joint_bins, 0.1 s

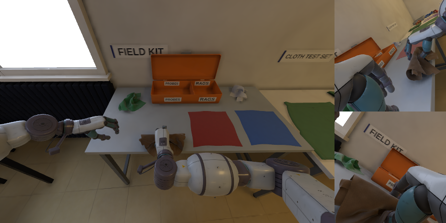R joints 63 32 -87 128 -31 -93 84, 570 31 870, 59 0 -81, 81 1 59, 7, tips 22 45 152, 30 72 154, 6 73 154. L joints 109 86 -113 122 128 -18 -60, 552 288 927, 20 -30 -93, -53 77 -36, 30, tips 22 -33 153, 30 -84 154, 6 -84 155. Torso joints 481. Base. Head 0 45. Camera 197 0 1446, 71 0 -71, 0 -100 0

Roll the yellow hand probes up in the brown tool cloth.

129 128 132 128 138 129 127 1 128 129 128 127 127 128 128 127 128 129 128 127 128 125 128 131 64 128 128 128 128 128 128 128 128 128 128 128 128 128 128 128
